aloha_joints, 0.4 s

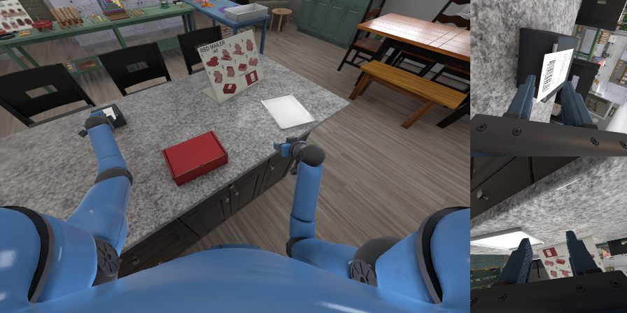R joints 7 4 128 15 -85 -15, 565 -216 1116, 74 17 -65, -22 97 -1, 50. L joints 36 49 48 -1 -37 -89, 738 688 1111, 70 51 -50, 41 29 87, 40. Torso joints 767. Base. Head 0 55. Camera 102 0 1682, 57 0 -82, 0 -100 0
[0.620, 0.854, 0.840, -0.011, -0.648, -1.560, 0.42, 0.116, 0.077, 2.242, 0.254, -1.490, -0.254, 0.54, 0.767, 0.000, 0.000, 0.000, 0.001, 0.961]

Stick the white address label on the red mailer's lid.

[0.621, 0.934, 0.655, -0.013, -0.543, -1.558, 0.42, 0.117, 0.078, 2.242, 0.255, -1.490, -0.255, 0.54, 0.767, 0.000, 0.000, 0.000, 0.002, 0.961]
